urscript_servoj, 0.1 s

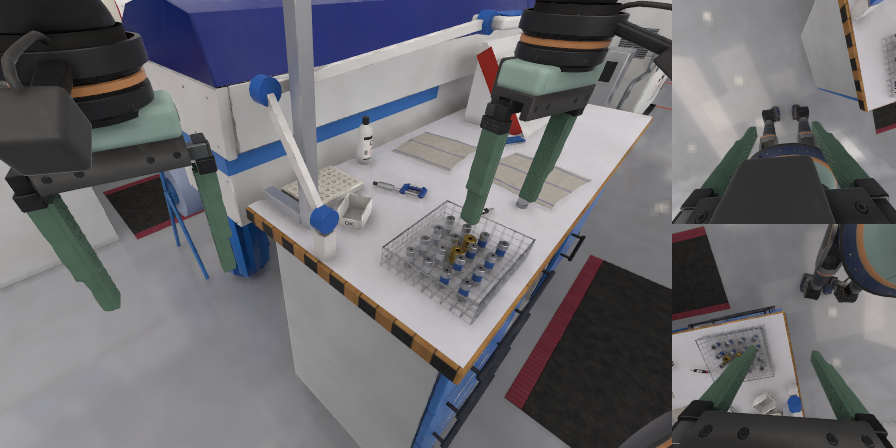R joints 6 125 24 112 -46 101 -148, 293 -335 301, 0 0 -100, 0 100 0, 80. L joints 127 11 -88 87 127 -100 80, 348 -5 297, 0 0 -100, 0 -100 0, 80. Torso joints 361. Camera 117 -40 494, 70 -37 -61, -46 -89 0
servoj([0.1071, 2.1807, 0.4128, 1.9480, -0.7969, 1.7562, -2.5905]) # right
rq_move(0) # right
servoj([2.2225, 0.1871, -1.5419, 1.5138, 2.2088, -1.7390, 1.3950]) # left
rq_move(0) # left
set_torso([0.361])

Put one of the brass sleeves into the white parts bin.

servoj([0.1153, 2.1704, 0.4030, 1.9425, -0.8023, 1.7581, -2.5824]) # right
servoj([2.2226, 0.1861, -1.5421, 1.5132, 2.2089, -1.7394, 1.3949]) # left
